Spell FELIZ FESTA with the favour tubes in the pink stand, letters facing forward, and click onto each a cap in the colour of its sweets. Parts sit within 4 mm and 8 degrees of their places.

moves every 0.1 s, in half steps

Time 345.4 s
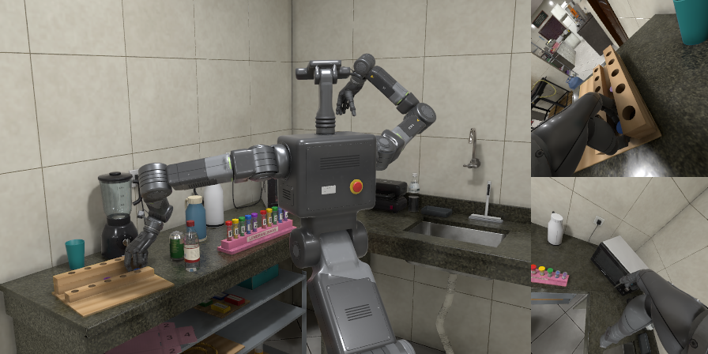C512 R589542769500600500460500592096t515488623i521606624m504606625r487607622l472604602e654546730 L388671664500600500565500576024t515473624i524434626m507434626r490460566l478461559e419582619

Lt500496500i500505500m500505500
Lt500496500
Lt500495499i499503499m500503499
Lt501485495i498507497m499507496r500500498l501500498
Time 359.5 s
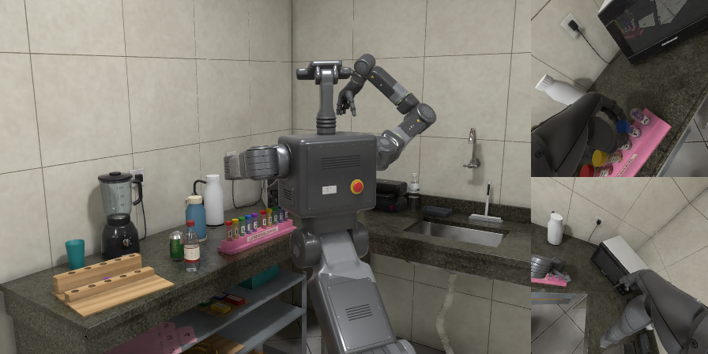C512 R589542769500600500460500592096t515488623i521606624m504606625r487607622l472604602e654546730 L519645784500600500549500413019t515471624i524436625m506437625r490457556l478458551e476587705

L499500496t501495499i499503499m500502499
Lt501500500i500501500m500501500
L499502496t500501500i500499500m500499500
Lt500501500i500498500m500498500
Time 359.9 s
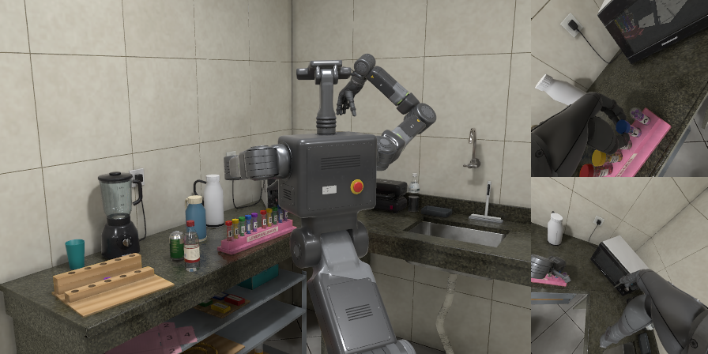C512 R589542769500600500460500592096t515488623i521606624m504606625r487607622l472604602e654546730 L519646784500600500548500413022t515473624i524435625m506436625r490457556l478458551e476588705

Lt500502500i500497500m500497500
L497494499t500503500i500497500m500497500
L499478498t500505500i500495500m500495500r500502504l500501503
L496462495m500495500
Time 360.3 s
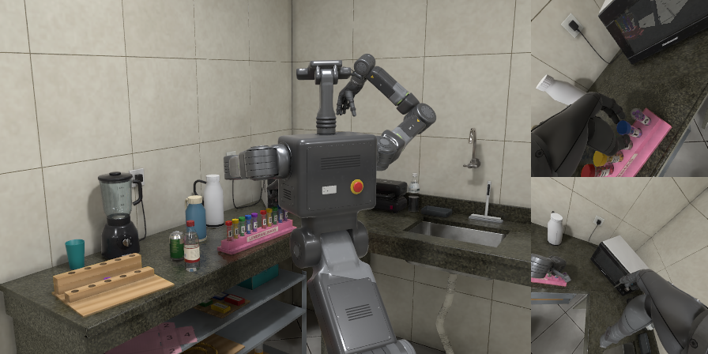C512 R589542769500600500460500592096t515488623i521606624m504606625r487607622l472604602e654546730 L519644784500600500549500413030t514477624i524431625m506431625r490458558l478459552e475587705

L482460481500494500500r500502507l501502506
L461470462499486498500r500500504l501501503e459482489
L435478440499476498500r500500504e435486477
L414482420500468500500l500500502e419492464
